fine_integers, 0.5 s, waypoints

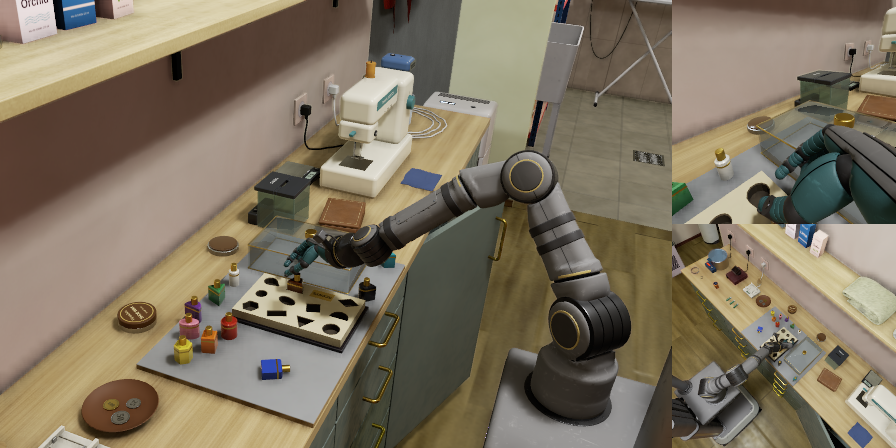R 641 -77 83, 67 35 -66, 46 -89 -1, 13, tips 13 21 104, 13 56 106, 5 37 56. Base. Camera 159 1012 845, 29 -83 -48, -93 -36 6
64085,-7654,8283,-26155,-6299,-11870,1281,1267,2139,10446,1251,5640,10565,543,3721,5583,0,0,0

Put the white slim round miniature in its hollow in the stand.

73369,-7664,8375,-26363,-5860,-12045,1604,1268,1968,10446,1224,5943,10562,546,3689,6124,5,4,-2
